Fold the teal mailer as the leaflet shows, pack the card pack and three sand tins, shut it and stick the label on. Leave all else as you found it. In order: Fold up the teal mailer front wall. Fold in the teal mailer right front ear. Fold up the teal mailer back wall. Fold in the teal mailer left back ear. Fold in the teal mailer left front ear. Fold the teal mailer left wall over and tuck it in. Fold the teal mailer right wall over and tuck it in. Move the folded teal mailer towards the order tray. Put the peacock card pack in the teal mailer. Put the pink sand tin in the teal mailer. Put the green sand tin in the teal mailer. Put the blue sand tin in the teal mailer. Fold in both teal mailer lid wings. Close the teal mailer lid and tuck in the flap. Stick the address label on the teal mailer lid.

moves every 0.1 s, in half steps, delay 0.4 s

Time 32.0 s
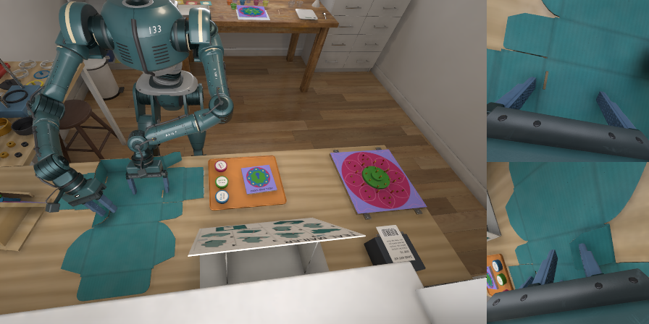C554 R398684326546586478411545490040e336641403 L424694353505593464400501491110e488631404

R484478496496500507500
R464452494491502516500
R450448492489504520500
R450466492494504521500
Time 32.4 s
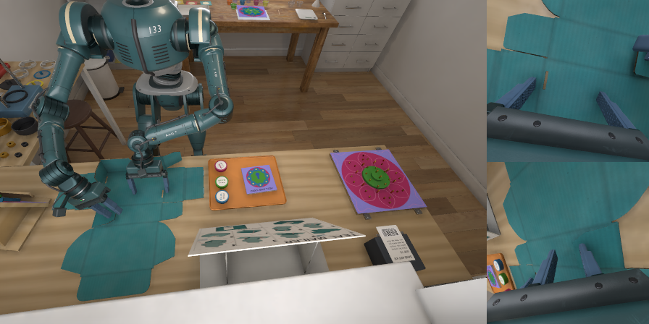C554 R399686326548585479412547490040e336641403 L424694353505593464400501491110e488631404

R454488493504500525500
R460506493513498531500
R467516494518496533500
R472522495523494534500
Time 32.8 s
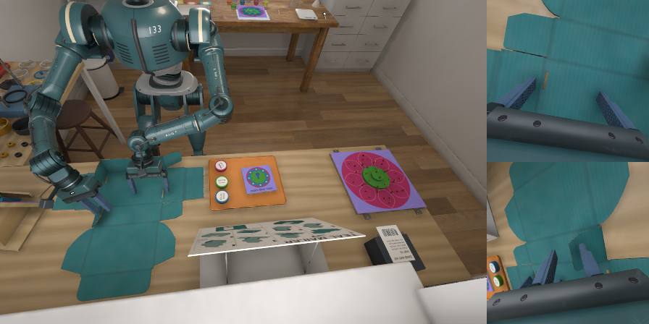C554 R390677325536589472407535490040e330637403 L424694353505593464400501491110e488631404

R473522497524494533500
R476518497521496530500
R484510496512498519500
R494504497
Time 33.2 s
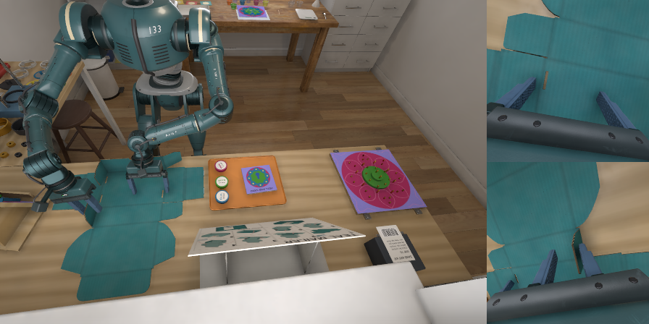C554 R383679325515598484401514490040e336631398 L424694353505593464400501491110e488631404

R499504499501500501500
hold
hold
R500502497500500500460
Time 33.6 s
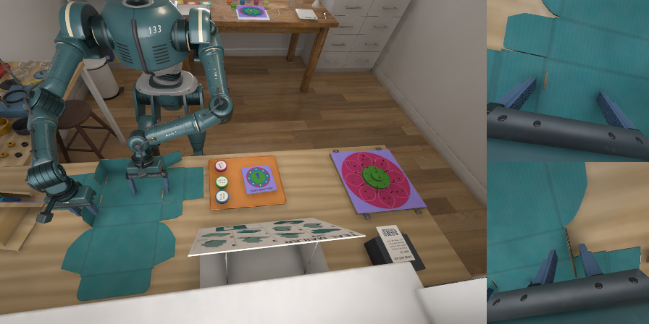C554 R379681324501600494401500488040e344626394 L424694353505593464400501491110e488631404

hold
hold
hold
hold
